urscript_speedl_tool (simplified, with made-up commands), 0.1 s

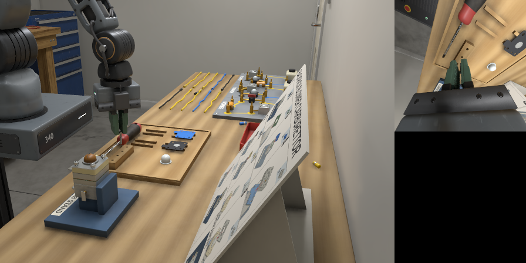R -180 315 836, 0 100 0, 91 0 42, 8. Base. Camera 1221, 0 36 93, 100 -1 0

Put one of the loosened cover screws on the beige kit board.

speedl(in_tool([0.009, 0.003, 0.023, 0.00, 0.00, 0.00]), a=5)
rq_move(240)
set_base([0.000, 0.000, 0.00])
